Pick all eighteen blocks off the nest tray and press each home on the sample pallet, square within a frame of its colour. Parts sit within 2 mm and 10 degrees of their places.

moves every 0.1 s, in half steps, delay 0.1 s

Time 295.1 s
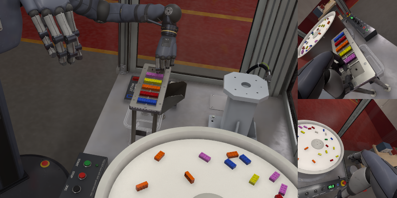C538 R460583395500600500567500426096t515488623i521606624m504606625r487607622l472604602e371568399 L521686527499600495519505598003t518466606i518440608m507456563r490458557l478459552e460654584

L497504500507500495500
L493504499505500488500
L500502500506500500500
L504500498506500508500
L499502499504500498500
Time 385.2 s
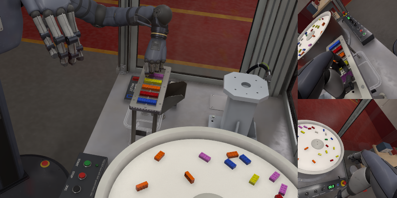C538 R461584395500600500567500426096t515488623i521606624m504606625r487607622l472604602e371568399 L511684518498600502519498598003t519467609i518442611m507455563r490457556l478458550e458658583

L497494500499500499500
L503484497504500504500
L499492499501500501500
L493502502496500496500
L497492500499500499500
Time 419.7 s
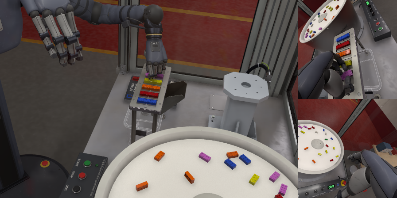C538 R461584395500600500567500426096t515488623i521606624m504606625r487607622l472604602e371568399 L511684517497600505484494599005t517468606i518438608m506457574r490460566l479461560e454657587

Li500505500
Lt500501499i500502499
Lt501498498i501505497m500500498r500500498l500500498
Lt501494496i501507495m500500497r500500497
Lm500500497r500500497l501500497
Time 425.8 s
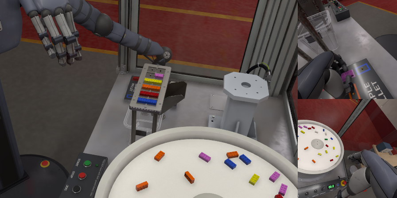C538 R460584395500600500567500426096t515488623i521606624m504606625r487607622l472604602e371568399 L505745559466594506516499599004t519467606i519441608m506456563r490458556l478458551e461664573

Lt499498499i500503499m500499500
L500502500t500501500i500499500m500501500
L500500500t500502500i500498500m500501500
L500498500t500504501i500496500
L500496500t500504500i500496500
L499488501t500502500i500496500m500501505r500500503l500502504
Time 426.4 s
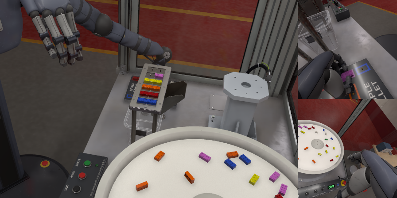C538 R461584395500600500567500426096t515488623i521606624m504606625r487607622l472604602e371568399 L505745559466594506516499599007t518469606i518439608m506456563r490458556l478458551e460664573

L499482501t499500500i499498500m500500506r500501504l500501503
L500484500t499500500m500500506r500502507l501502506
L503490500499500501500m500500506l501501504
Lm500500505r500501505l501501504
L500498500m500500502r500500502
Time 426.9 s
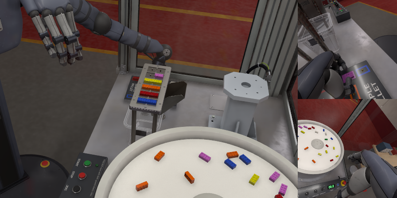C538 R460583395500600500567500426096t515488623i521606624m504606625r487607622l472604602e371568399 L505742559466594506516500599010t518471606i517435608m506457571r490460563l478461557e459663575

Lm500500502r500500502
Ll500500501
Lt500496500i501504500
Lt500495500i501505500
L500502500i501505500
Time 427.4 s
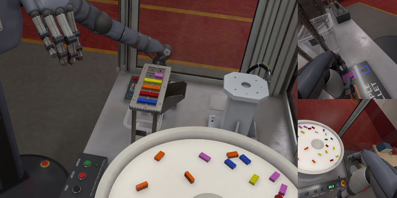C538 R461584395500600500567500426096t515488623i521606624m504606625r487607622l472604602e371568399 L505741559466594506516500599009t518471606i518436608m506457574r490460566l478461560e459663575

Li500505500
L500502500t500499500i500505500
L500504500t500498500
L500506500t500497500
L500508500t500497500
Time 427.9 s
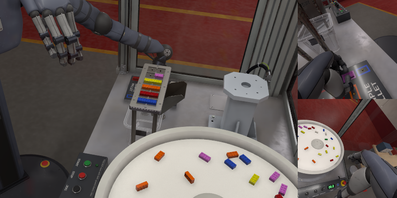C538 R461584395500600500567500426096t515488623i521606624m504606625r487607622l472604602e371568399 L505742559466594506516500599001t518466606i518443608m506457574r490460566l478461560e460663575

L500508500t500500499i500502499
L499508499t501494496i502508496m500500498r500499498l501499498
L499508499t500499499i500502499m500499500r501500500l501500500
L500508500t501493497i501505497m500500498r500500498l500500498
L500508500t500501502i499495503m500500501r500500501l500500501
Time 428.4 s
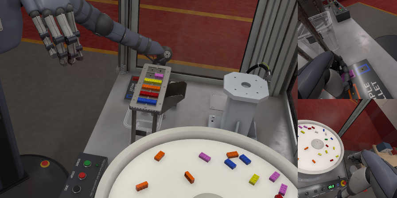C538 R461584395500600500567500426096t515488623i521606624m504606625r487607622l472604602e371568399 L505744559466594506516500599000t518461604i520449605m506457573r490459565l479461559e461663573

L500510500i498494503
L499512501t499502503i498493504
L499512501500500500500i498493504
Lt498503503i498494505
Lt498504504i498493505
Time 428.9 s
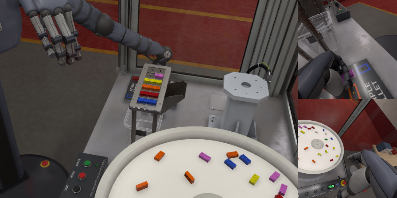C538 R460584395500600500567500426096t515488623i521606624m504606625r487607622l472604602e371568399 L505744559466594505516500599000t519460605i519446606m506457574r490459566l479461560e462663572

Lt499503503i499495504
Lt499501501i499498502
L497506500t499503502i499496502
L497496500t499508503i499493502
L499480501t499511502i499490502
L500462500t499510501
L504436501498500496500t500505500i499496500
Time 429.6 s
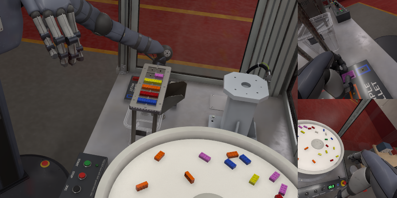C538 R461584395500600500567500426096t515488623i521606624m504606625r487607622l472604602e371569399 L505742559466594505516500599006t518468607i518437608m506457574r490459566l479461560e460663575

L510416504498500493500
L519404503497498492500
L526400501497498492500
L527398500498498490500
L527396494498498490500e499466531
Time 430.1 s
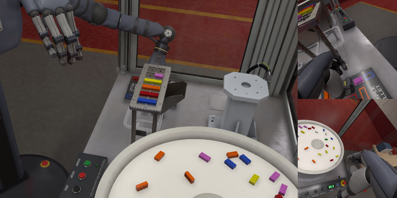C538 R461584395500600500567500426096t515488623i521606624m504606625r487607622l472604602e371568399 L510718559473596504515501599011t518471607i517435608m506457574r490459566l479461560e455658586

L523398486498496490500
L524398479498498490500
L524402470497498492500
L523406459495498490500
L518414447495500490500
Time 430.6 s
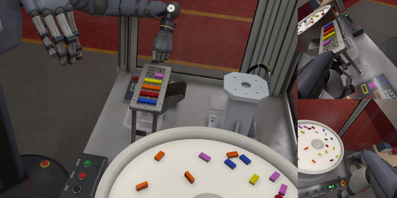C538 R461584395500600500567500426096t515488623i521606624m504606625r487607622l472604602e371568399 L517691554482598501513501599011t518471607i517435608m506457574r490459566l479461560e456650592

L513420434495502490500
L509430422494502492500
L505442413494504492500
L501458406492504490500e525490485
L496474402492504490500
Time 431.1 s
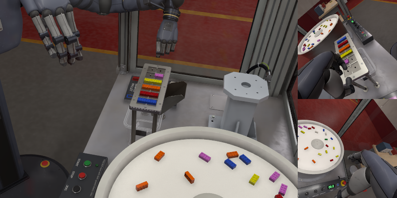C538 R461584395500600500567500426096t515488623i521606624m504606625r487607622l472604602e371568399 L520673534491600497516504599011t518471607i517435608m506457574r490459566l479461560e462647589

L493498415492504488500
L492518437492502488500
L494532465
L498536487497500497500
L500524500
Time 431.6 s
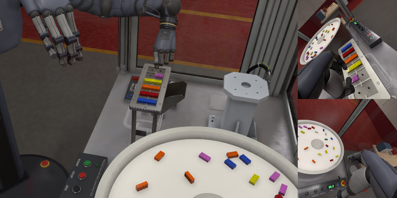C538 R461584395500600500567500426096t515488623i521606624m504606625r487607622l472604602e371568399 L518675517499600492518508598011t518471607i517435608m506457574r490459566l479461560e464649585

hold
hold
hold
L499518499
L499536499501500501500
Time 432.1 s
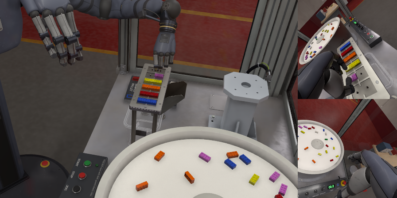C538 R461584395500600500567500426096t515488623i521606624m504606625r487607622l472604602e371568399 L518677517499600492519508598011t518471607i517435608m506457574r490459566l479461560e463650585

L500538500
L500530500
L499524499
L500520500
L500510500
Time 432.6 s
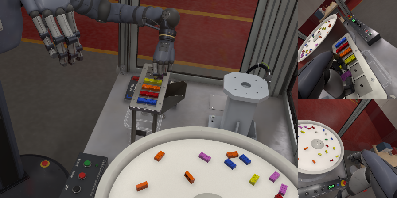C538 R461584395500600500567500426096t515488623i521606624m504606625r487607622l472604602e371568399 L518686517498600492519508598011t518471607i517435608m506457574r490459566l479461560e462653584

hold
hold
Lt500496500i501504501
Lt500495500
Li501505500
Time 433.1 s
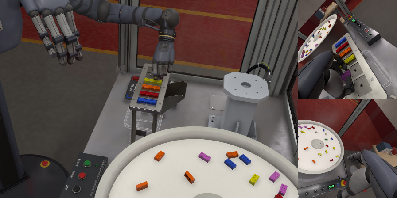C538 R460584395500600500567500426096t515488623i521606624m504606625r487607622l472604602e371568399 L518686517499600491519509598008t518469607i518436608m506457574r490459566l479461560e461654584

Li501505500
Lt499503500i500505500
Lt500499498i500504498
Lt501490494i502510493m500500497r500500497l500500498
Lt503481489i504516488l501500497
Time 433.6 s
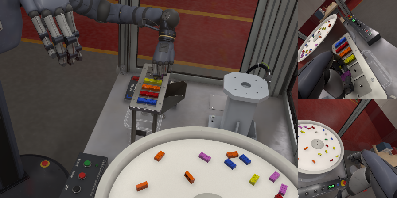C538 R460584395500600500567500426096t515488623i521606624m504606625r487607622l472604602e371568399 L518686517499600492519508598004t518468606i518441608m506457574r490459566l479461559e461654584

Lt502480488i504518487m500500497r500500497
Lt502478488i504520487m500500497r500500497l501499497
Lm500500497r500500497
Lm500500497r500500497l500500498
Li504521486m500500497r500500497l500500498
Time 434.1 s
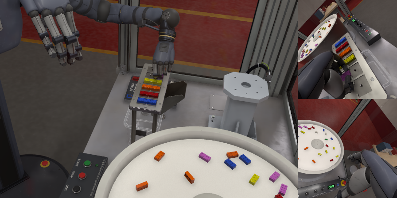C538 R460584395500600500567500426096t515488623i521606624m504606625r487607622l472604602e371568399 L518686517499600492519508598003t518467606i518441608m506457569r490460561l479460555e461654584

hold
Lm500500497r500499497l500499498
hold
hold
Lm500499498r500499499l500499499
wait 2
L500504500i504521485m500499499r499499499
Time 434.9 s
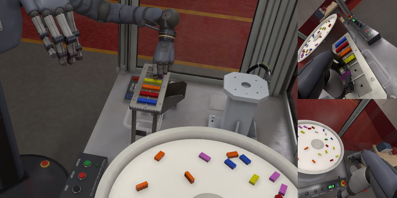C538 R460584395500600500567500426096t515488623i521606624m504606625r487607622l472604602e371568399 L518686517499600492518508598004t518467607i519441608m506456563r490458556l478458551e461654584

hold
L500502500
hold
L500500500
L500498500503500500500
Lt502480488i504519487
L500498500503500500500t502485491i503516490r500499499l500500499
L500496500504500498500t501489494i502512493m500500499l500499499
Lt502488493i503513492
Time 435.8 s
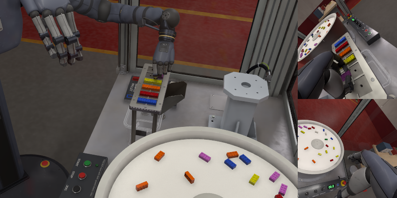C538 R461584395500600500567500426096t515488623i521606624m504606625r487607622l472604602e371568399 L518686517498600494518506598004t518467607i518441608m506455562r490457556l478458551e462653584

L501496499503500500500t502486492i503515491
L499494499503500500500t502484491i503516489m500500501l501501500
Lt501481489i501518488
L499494499504500498500t502479487i503519486
Lt503478486i505520485
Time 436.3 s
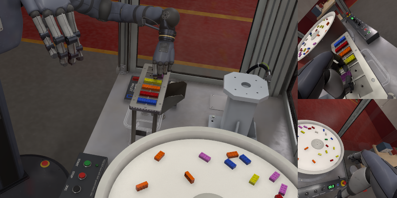C538 R461584395500600500567500426096t515488623i521606624m504606625r487607622l472604602e371568399 L518685517499600497519504598004t518467607i518441609m506455562r490457555l478458550e463652584

L500494500t503477484i505522484r500500501
L500492500501500499500
hold
L501492499501500499500
L501490499
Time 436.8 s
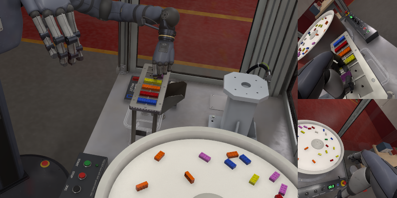C538 R461584395500600500567500426096t515488623i521606624m504606625r487607622l472604602e371568399 L518685517500600499519501598004t518467608i518441609m506455562r490457556l478458550e463651584

hold
L500488500
L500488500501500499500
L501486499
L501484499
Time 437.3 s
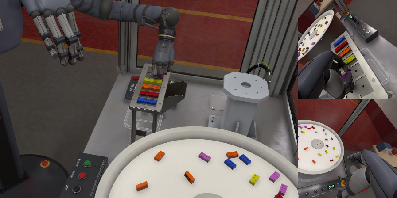C538 R461584395500600500567500426096t515488623i521606624m504606625r487607622l472604602e371568399 L518685517500600500519500598004t518467608i518442610m506455562r490457556l478458550e463651584

L503482497501498501500
L504484498
L499492501496500499500
L493500502
L497492500
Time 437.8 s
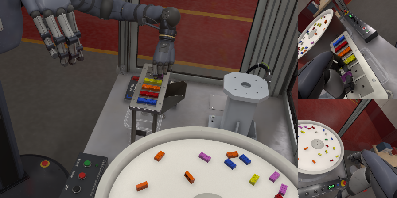C538 R461584395500600500567500426096t515488623i521606624m504606625r487607622l472604602e371568399 L518685517499600501519499598004t518467608i518442610m506455562r490457556l478458550e464650584

L503484497503500503500
L499492499500500500500
L493500502
L497490500
L503482497504500501500
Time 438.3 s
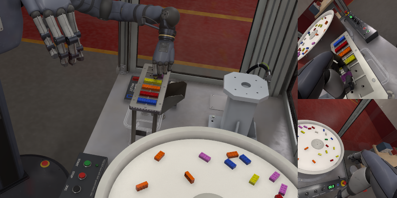C538 R461584395500600500567500426096t515488623i521606624m504606625r487607622l472604602e371568399 L518685517500600500519500598004t518467608i518442610m506455562r490457556l478458550e463651584

L499490499500500500500
L493500502
L497490500499498499500
L503480497504500501500
L499490499500500500500
